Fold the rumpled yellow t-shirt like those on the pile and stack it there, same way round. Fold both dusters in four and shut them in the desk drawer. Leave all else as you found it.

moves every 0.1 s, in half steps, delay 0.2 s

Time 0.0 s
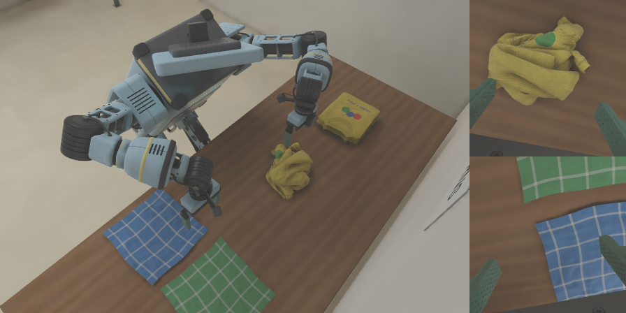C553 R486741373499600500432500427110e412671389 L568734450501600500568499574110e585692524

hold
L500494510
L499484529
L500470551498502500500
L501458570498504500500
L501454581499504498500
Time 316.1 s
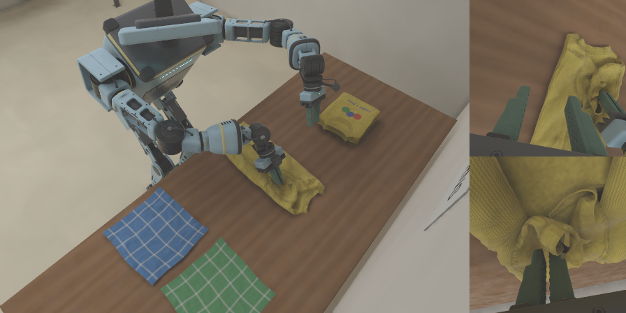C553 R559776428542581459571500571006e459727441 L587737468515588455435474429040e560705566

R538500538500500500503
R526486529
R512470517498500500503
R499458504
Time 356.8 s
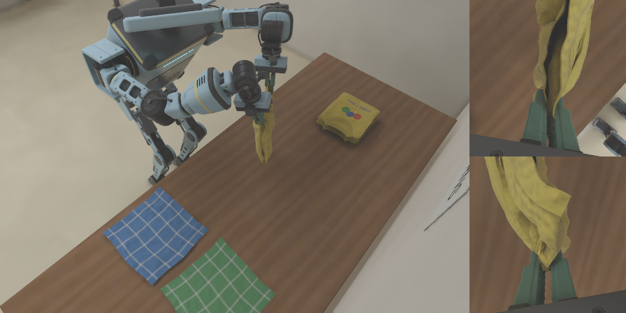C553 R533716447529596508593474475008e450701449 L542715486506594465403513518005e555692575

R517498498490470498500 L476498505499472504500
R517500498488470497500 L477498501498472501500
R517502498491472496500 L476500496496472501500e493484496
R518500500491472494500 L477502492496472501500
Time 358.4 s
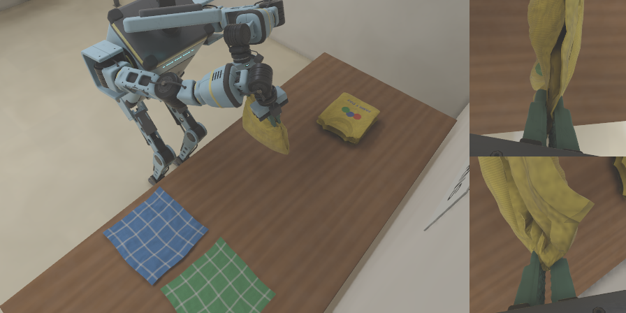C553 R546716447534594509580466549008e460695462 L526716482526591468414507449005e548684565

hold
B501501501
B504504502
B508508505
B511513507
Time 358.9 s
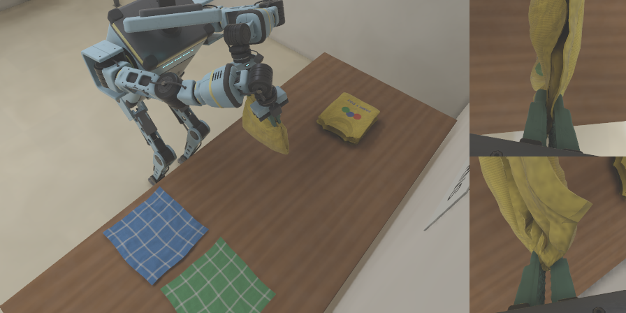C553 R547716447534594510580466549008e461695462 L527715483526591468414507449005e549684566

L504502501 B514517510
B518520512
B521524514
B523527515
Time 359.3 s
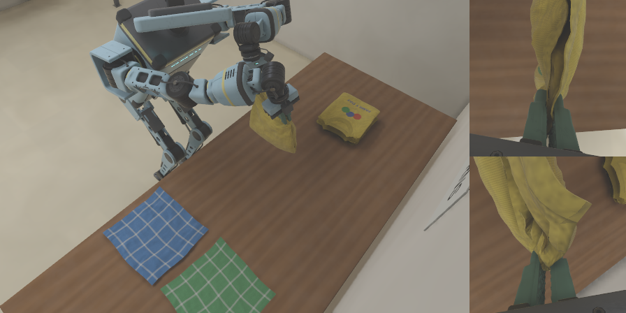C553 R560716452533594510579466551008e473695464 L538716487527591469416507446005e558684571

B526530517
B528532518
B529534520
B530536521
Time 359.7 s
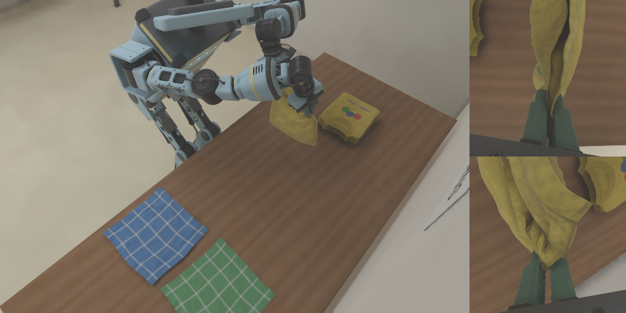C553 R586716462533594512576466556008e496695469 L563716496529591471419507441005e575684580

B532537521
B533538521
B533538522
B532538522
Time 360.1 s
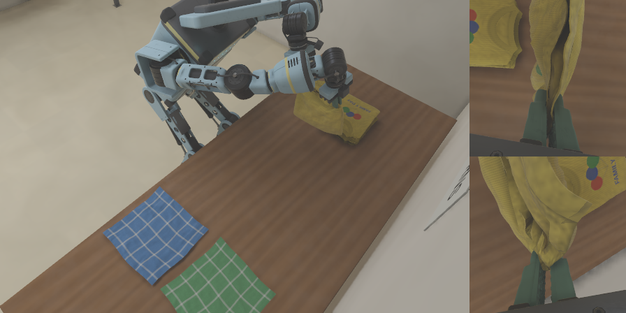C553 R615717476532594515572466561008e523695477 L589716509531591473423507436005e595684592

B531537522
B531536521
B530535520
B528533518
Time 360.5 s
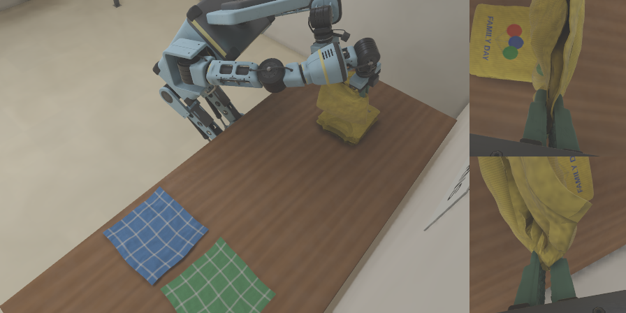C553 R642716492531594517568466565008e551695486 L614716523533591475428507431005e614684607

B525530517
B523526516
B521523514
B518520511
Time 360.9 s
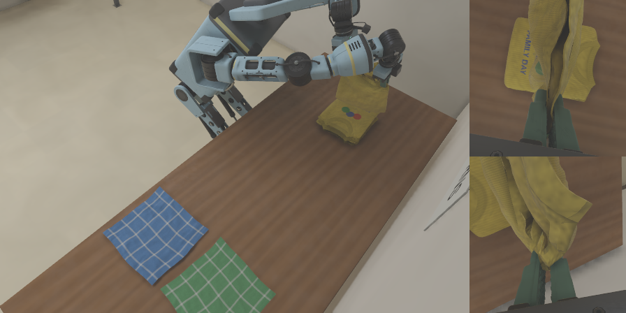C553 R662716506530594518564466569008e572695496 L633716535534591476431507428005e630684619

B514517509
B511513508
B507509505
B504504503
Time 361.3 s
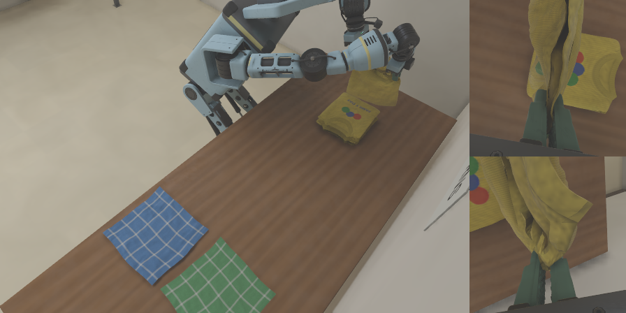C553 R672717513529594519563466570008e585695502 L642716541534591477433507426005e638684627

hold
hold
hold
hold
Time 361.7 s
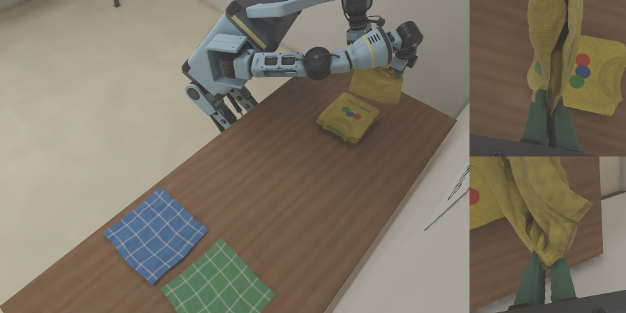C553 R673716514529594519562466571008e586695502 L643716542535591477434507426005e639684628

hold
hold
hold
hold
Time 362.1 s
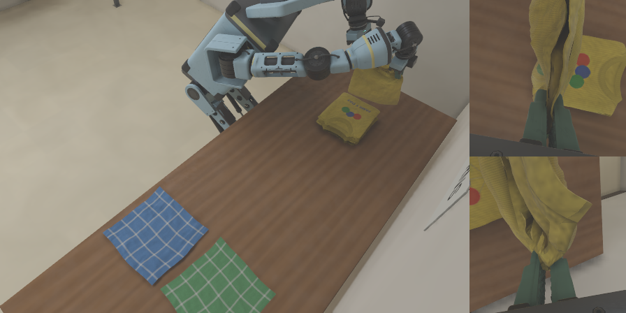C553 R673717514529594519562466571008e586695502 L643716542535591477434507426005e639684628

hold
hold
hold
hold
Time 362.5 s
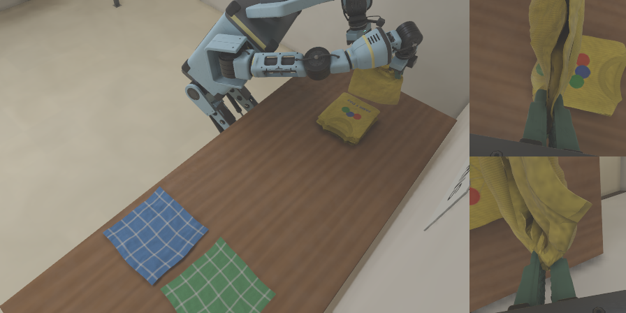C553 R673716514529594519562466571008e586695502 L643716542535591477434507426005e639684628

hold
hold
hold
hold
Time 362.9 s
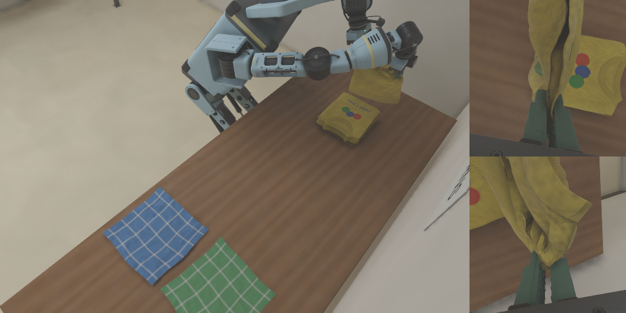C553 R673716514529594519562466571008e586695502 L643716542535591477434507426005e639684628

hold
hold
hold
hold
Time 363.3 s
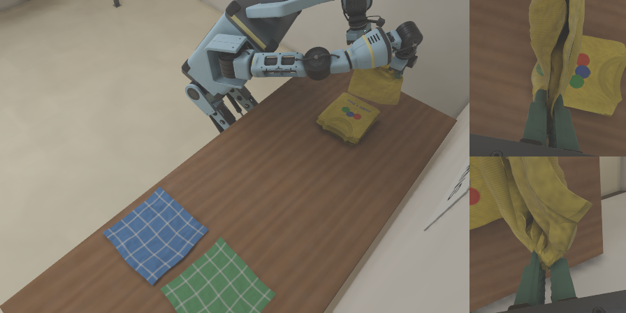C553 R673716514529594519562466571008e586695502 L643716542535591477434507426005e639684628

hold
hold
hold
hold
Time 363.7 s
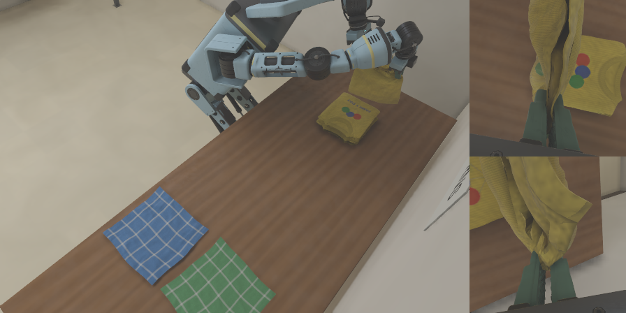C553 R673716514529594519562466571008e586695502 L643716542535591477434507426005e639684628

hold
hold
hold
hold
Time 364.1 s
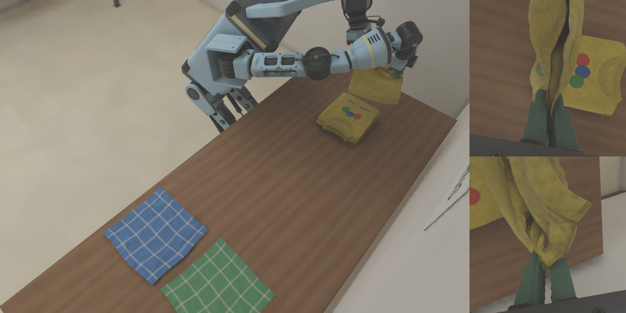C553 R673716514529594519562466571008e586695502 L643716542535591477434507426005e639684628

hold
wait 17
R493504502500506502500 L500504508500504498500
R486510505498512501500 L498512518503510497500
R481520504498518501500 L498520524505514495500
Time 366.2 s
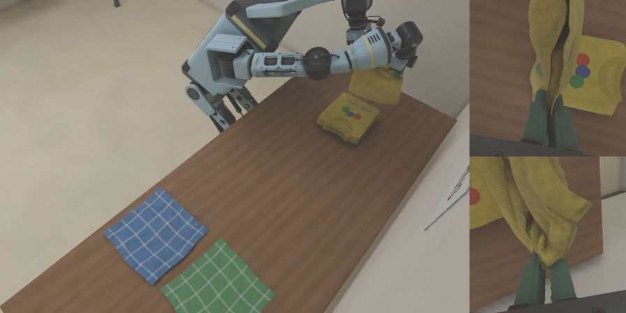C553 R673717514529594519563466570008e586696501 L643716542535591477433507426005e639684629

R479530503497518503500 L499528522505514495500
R484536500500510502500 L495536511503508497500
R489538495 L492538500503502497500
R485532484504498499500 L483530486505496497500
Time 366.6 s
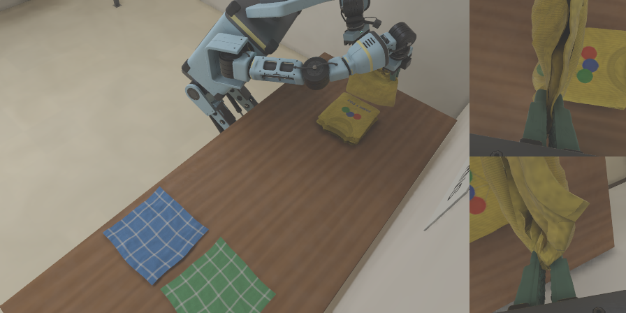C553 R669722515530595513571469563008e584703493 L643721547536591477427512433005e641687633

R481522477507494496500 L475524475504494499500
R478518474508492494500 L470518470504492499500
R477518476508492494500 L470518470504492499500
R477518476508494494500 L471518468502492499500
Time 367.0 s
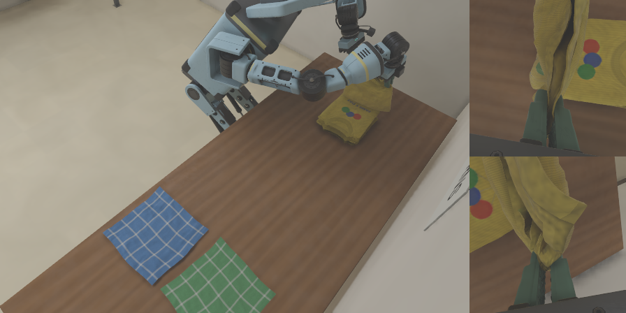C553 R666728511531593517569465563008e580711484 L639727543537591480429514431005e640688626

R478520474508494494500 L470520470502492499500
R478522474510494494500 L472522471504494499500
R478522474509494496500 L472522471504494499500
R478524474509494496500 L472522471502494499500
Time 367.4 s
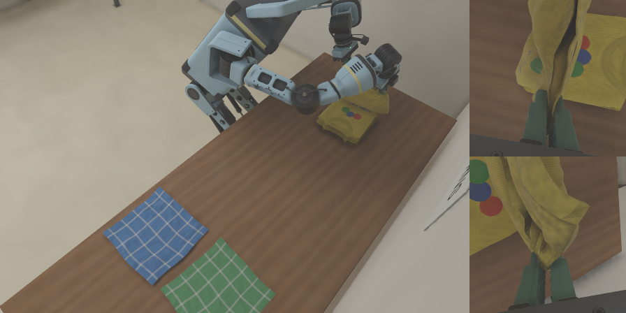C553 R661732506535591524565458564008e574719475 L632732536539591485433517428005e638688615

R479524476510494494500 L472524473502494499500
R480528479509494496500 L474528473504494499500
R480532479507496496500e469526474 L475532475
R480534479507496496500 L477534476502496499500
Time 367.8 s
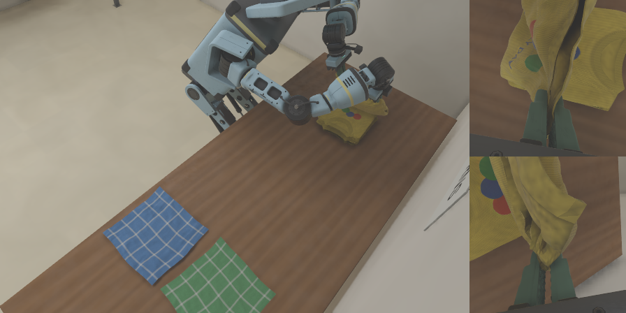C553 R656738501537587532561451563008e568726469 L626737530541591489436519425005e634690605

R480534479509496496500 L479534478502494499500
R482536479509496496500 L479536478504494499500
R484536482507498496500 L480536479
R485538484505498497500 L482538481502498500500
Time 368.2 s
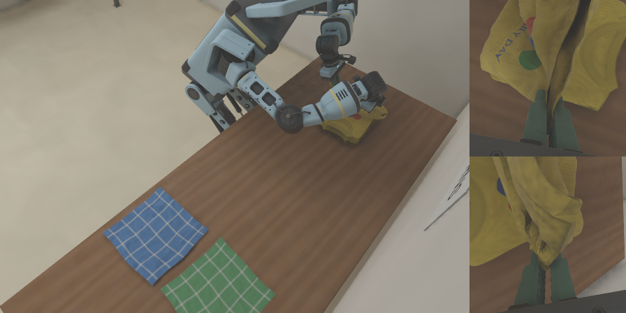C553 R651745496538584539557446561008e561732464 L621745525542591493439522424005e631693597

R487542485505500497500 L485540486502498500500
R489542487505500495500 L486542488504500501500
R489542487505500495500 L487544487
R489544487 L489544487e490518481
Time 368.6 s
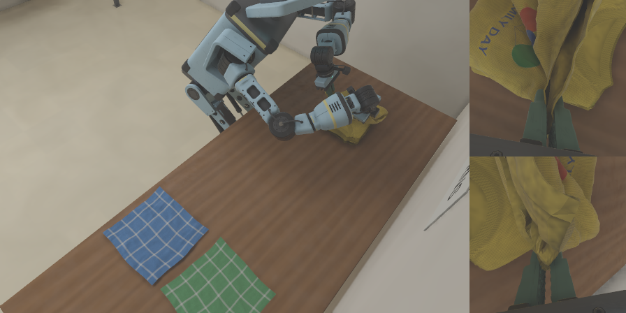C553 R648754492540581542556442559008e554739461 L618753521542591495441524423005e628698592

R490544489503500497500 L490544491
R493536494 L493534494500498500500
R497526495 L495526497
R499512498 L497512497
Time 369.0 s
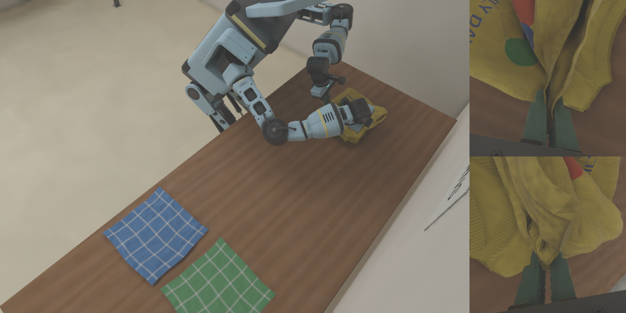C553 R646763490542579545554439558008e549744460 L615763519542591496440524424005e626702588

hold
R500502500
hold
hold
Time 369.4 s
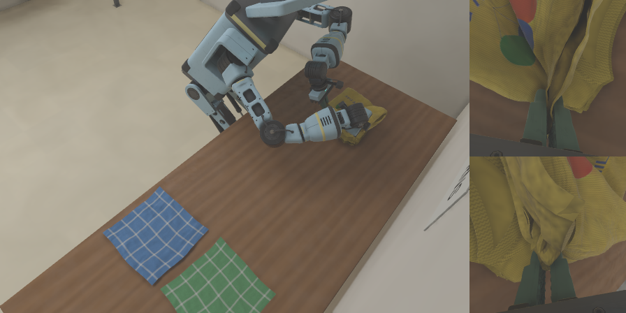C553 R645766490542579545554439558008e549745460 L615765518542591496441524423005e626703588

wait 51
R500500498500500498516 L500500500500500500519
R496500493500500500500 L495500495
R490500489497500503500 L490500489497502503500
R490496489497500503500 L490496489494504507500
